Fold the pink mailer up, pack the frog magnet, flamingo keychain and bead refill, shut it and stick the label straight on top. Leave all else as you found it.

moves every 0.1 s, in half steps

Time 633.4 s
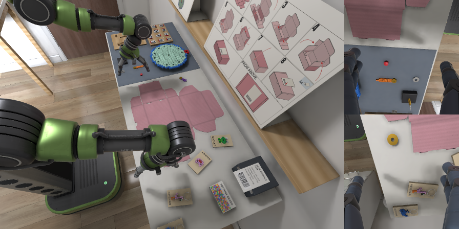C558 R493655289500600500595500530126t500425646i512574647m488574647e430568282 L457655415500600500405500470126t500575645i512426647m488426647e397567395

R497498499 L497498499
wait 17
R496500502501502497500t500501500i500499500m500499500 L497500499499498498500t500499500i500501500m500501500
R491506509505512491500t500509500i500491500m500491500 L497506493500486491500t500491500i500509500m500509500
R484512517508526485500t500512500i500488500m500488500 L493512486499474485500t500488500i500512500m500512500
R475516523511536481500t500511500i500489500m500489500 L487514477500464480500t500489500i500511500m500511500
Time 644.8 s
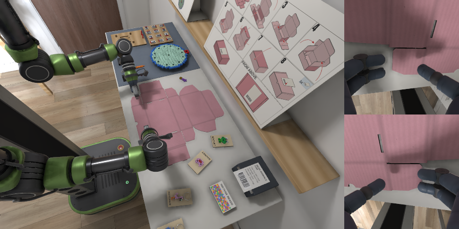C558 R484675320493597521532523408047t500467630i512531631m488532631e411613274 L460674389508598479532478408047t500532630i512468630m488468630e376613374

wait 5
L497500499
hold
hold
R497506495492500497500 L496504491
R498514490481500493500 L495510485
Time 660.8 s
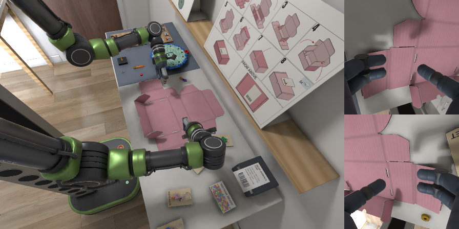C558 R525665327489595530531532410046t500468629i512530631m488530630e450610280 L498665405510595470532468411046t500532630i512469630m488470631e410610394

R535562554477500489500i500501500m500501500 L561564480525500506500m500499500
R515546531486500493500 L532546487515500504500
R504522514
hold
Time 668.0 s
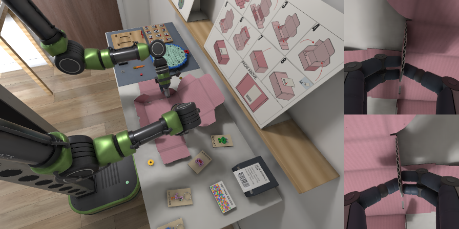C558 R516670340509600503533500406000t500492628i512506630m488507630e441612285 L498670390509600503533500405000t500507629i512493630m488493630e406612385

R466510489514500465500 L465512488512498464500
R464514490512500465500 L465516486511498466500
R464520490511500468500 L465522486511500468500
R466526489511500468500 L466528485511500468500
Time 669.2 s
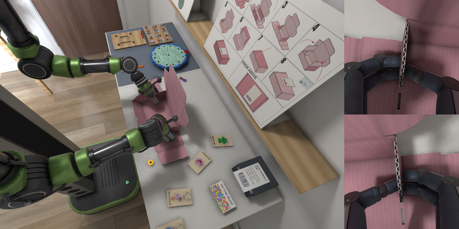C558 R507677337544589515533500406000t500492627i512507629m488507631e414613271 L490677386543589516534500406000t500506628i512492629m488492632e376613379

Lt500488493i500511495m500513491
Rm500487491 Lt500494497i500506498m500507496
Lt500500499i500501500m500501500
Lt500501500i500499500m500499500
Lt500503500i500497500m500497500
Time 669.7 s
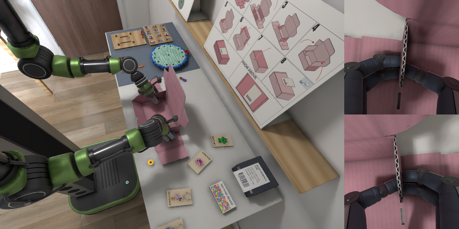C558 R507677337544589515533500406000t500492627i512507629m488507631e414613271 L490677386543589516534500406000t500508628i512491630m488491632e376613379

Lt500503500i500496500m500496500
Lt500508500i500491500m500490499
Lt500517501i500484501m500481499
Lt500521501i500480502m500478498
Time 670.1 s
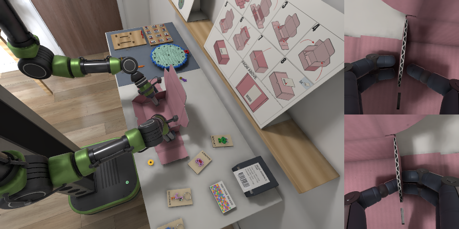C558 R507677337543589515533500406000t500492627i512507629m488507631e414613271 L489678386543589515533500406023t500520629i512480630m488480631e376613379

Rt500510494i500490496m500487490 Li500486501m500476498
Lm500481497
Lm500495500
Lm500504501
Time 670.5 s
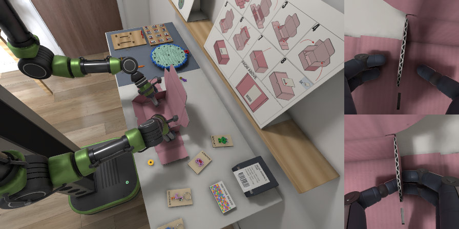C558 R507677337543589515533500406000t500492627i512507629m488507631e414613271 L489678386543589515533500406050t500532629i512469631m488461629e376613379

Lm500508502
L499498498
L499496498m500504501
hold
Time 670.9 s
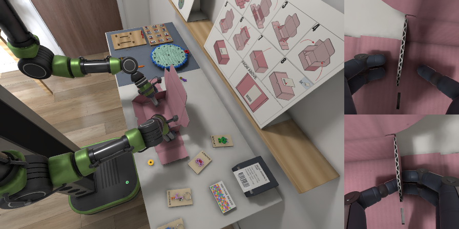C558 R507677337543589515533500406000t500492627i512507629m488507631e414613271 L490678386543589515533500406047t500532629i512469631m488468630e376613379

Ri500491496m500486489 L497490499
L496478500
L491460500496500500500
L484444499489498501500m500499500
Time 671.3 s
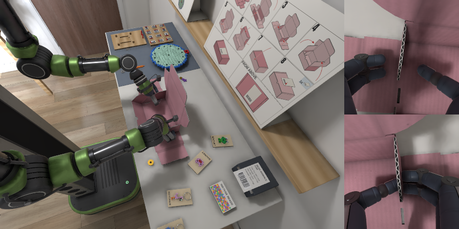C558 R507677337543589515533500406000t500492627i512507629m488507631e414613271 L489673386543589514533499406046t500532629i512469631m488469631e375613379

L478432495480496500500
L470430488471494500500
L466434479465494501500
L464438471461492503500
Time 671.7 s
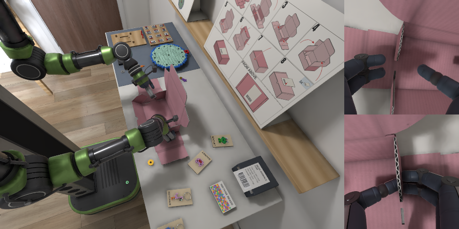C558 R507677337544589515533500406000t500492627i512507629m488507631e414613271 L484661383542591500537483408047t500532629i512469631m488468631e371612376

L463444464460492504500
L464448462459492502500
L465458463459492502500
Rt500510495m500486488 L470470465461490501500
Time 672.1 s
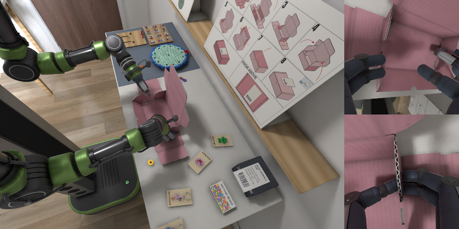C558 R507677337544589515533500406000t500492627i512507629m488507631e414613271 L478653376541589480542462417047t500532629i512469631m488468631e367611373

L476490472466492503500
L484512481477494502500
L491530491486498502500
L496538495
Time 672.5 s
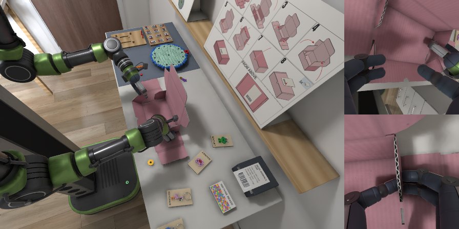C558 R507677337544589515533500406000t500492628i512507629m488507630e414613271 L475655373541586469545452425047t500532629i512469631m488468631e364610371

L505534502498498501500
L520522506500494500500
L532514511500488500500m500499501
Rm500485487 L542514513498484501500m500496502
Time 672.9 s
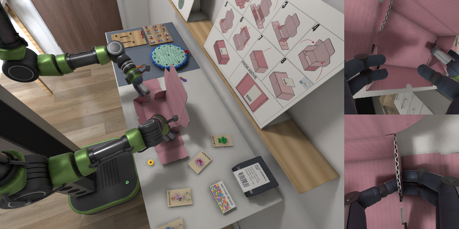C558 R507677337544589515533500406000t500492628i512507629m488507630e414613271 L479658374542586471548452427044t500532629i512469631m488473628e366611372

L542516513496480502500m500495503
L542520513493478503500m500493503
L539520513491478504500m500492504
L536522510490478507500m500491504
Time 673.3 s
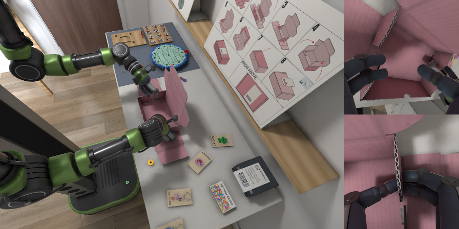C558 R507677337544589515533500406000t500492628i512507629m488507630e414613271 L486660377543586472558450435045t500532629i512469631m488472629e371612375

L528522509488482508500m500491504
L523522507485486509500m500491504
L515518504486492507500m500491503
Rt500509496i500491497 L507514501489498505500m500491503
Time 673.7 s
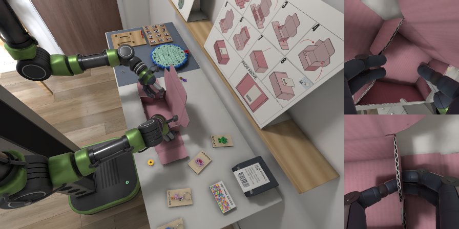C558 R507677337544589515533500406000t500492628i512507629m488507630e414613271 L490663378540586469566449444045t500532629i512471629m488469631e375612376

Lm500492502
Li500497502
L500510500497500499500
L500510500i500496503
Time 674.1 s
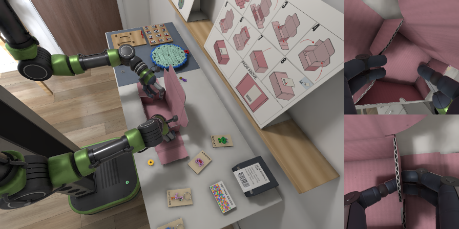C558 R507677337544589515533500406000t500492628i512506630m488506630e414613271 L490663378539586468566449445045t500532629i512471629m488469631e376613377

Li500495503
hold
Li500494504m500491502
Rt500505497i500496498m500492494
R498504501t500500499i500499500m500499500 Li500493504
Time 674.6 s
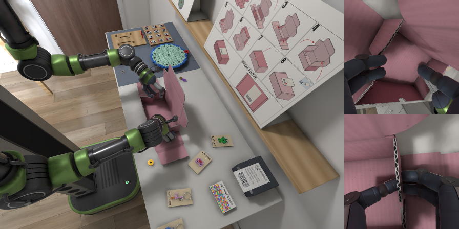C558 R507677337544589515533500406000t500491629i512506630m488506630e414613271 L490663378539586468566449445046t500532629i512470630m488469631e376613377

Rt500498500i500501500m500501500
Rt500497500i500503500m500503500 Li500493504
Rt500497500i500504500m500504500
Rt500492500i500509500m500509500 Lm500491501
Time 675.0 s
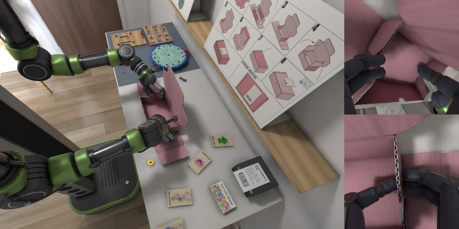C558 R506678337543589515533500406005t500488629i512510630m488509630e414613271 L490663378539586468566449445047t500532629i512469630m488469631e376613377

Rt500485500i500517500m500517500
Rt500481500i500520500m500520500
Rm500516500
Rt500492500 Li500494504
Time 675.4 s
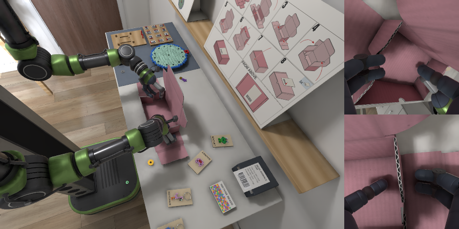C558 R507678337543589515533500406043t500469629i512529630m488529630e414613271 L490663378539586468566449445047t500532629i512468630m488468630e376613377

Ri500504500
Lm500492503
hold
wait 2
R500498500 Li500495503
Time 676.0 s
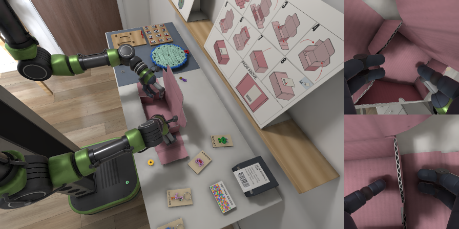C558 R507678337543589515533500406046t500468629i512531630m488531630e414613271 L490663378539586468566449445047t500532629i512468631m488468630e376613377

R498488501 Lm500493503
R497470499 Li500496503
R494446496503498505500
R493422490507498514500
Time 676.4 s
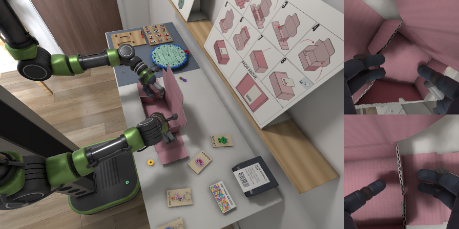C558 R506672336541590516533501406046t500468629i512531630m488531630e413613271 L490663378539586468566449445047t500532629i512468631m488469630e376613377

R496420469511498524500
R505436440515496533500
R514466412517496536500 Lm500492503
R522492392519496535500
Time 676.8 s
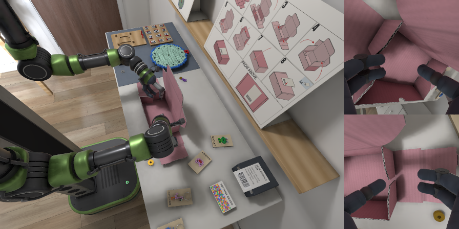C558 R506662326524594525534516407046t500468629i512531630m488531630e415613274 L490663378539586468566449445047t500532629i512468631m488469631e376613377

R524514387516496534500
R524530391515496533500 Li500496503
R521540413514496529500
R514546440510498522500
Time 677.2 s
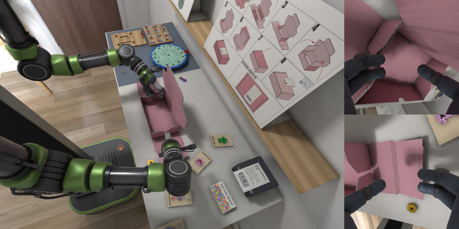C558 R509666309506593535531532411046t500468629i512531630m488531630e424613276 L490663378539586468567449445047t500532629i512468631m488469631e376613377

R508540470
R502526490
R499510498
R500502500500500500500
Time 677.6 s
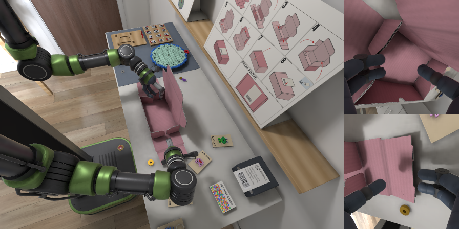C558 R510671306503593537530534411046t500468629i512531630m488531630e429613276 L490663378539586468567449445047t500532629i512468631m488469631e376613377

hold
Li500497503
hold
hold
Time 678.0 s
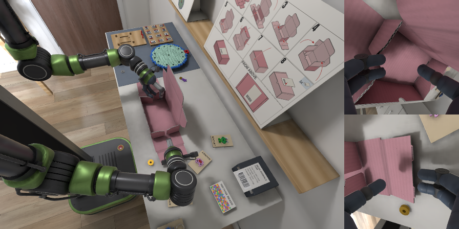C558 R510671306502593537530535411046t500468629i512531630m488531630e429613276 L490663378539586468567449445046t500532629i512469631m488469631e376613377

R501500502
R502500504
hold
hold
Li500495502
